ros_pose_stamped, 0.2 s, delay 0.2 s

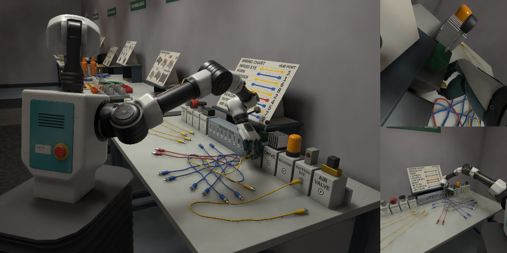R 477 -548 52, 2 -2 -100, -77 -64 -1, 24, tips 15 27 125, 24 66 125, 6 66 126, -10 41 64, -22 40 57. Base. Camera -710 -548 522, 93 21 -29, 23 -97 3
pose: {position: {x: 0.4769, y: -0.5476, z: 0.0517}, orientation: {x: 0.904, y: -0.427, z: 0.014, w: 0.004}}
gripper: {position: 0.0240}
thumb: {thumb_x: 0.0151, thumb_y: 0.0271, thumb_z: 0.1246}
index: {index_x: 0.0241, index_y: 0.0658, index_z: 0.1252}
middle: {middle_x: 0.0064, middle_y: 0.0663, middle_z: 0.1255}
ring: {ring_x: -0.0097, ring_y: 0.0411, ring_z: 0.0636}
little: {little_x: -0.0220, little_y: 0.0400, little_z: 0.0567}
base: {forward: 0.0000, left: 0.0000, turn_left: 0.000}

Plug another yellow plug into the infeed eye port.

pose: {position: {x: 0.4612, y: -0.5231, z: 0.0825}, orientation: {x: 0.889, y: -0.458, z: 0.013, w: 0.004}}
thumb: {thumb_x: 0.0155, thumb_y: 0.0270, thumb_z: 0.1246}
index: {index_x: 0.0234, index_y: 0.0657, index_z: 0.1252}
middle: {middle_x: 0.0063, middle_y: 0.0662, middle_z: 0.1256}
ring: {ring_x: -0.0097, ring_y: 0.0399, ring_z: 0.0657}
little: {little_x: -0.0217, little_y: 0.0397, little_z: 0.0581}
base: {forward: 0.0002, left: -0.0002, turn_left: 0.000}
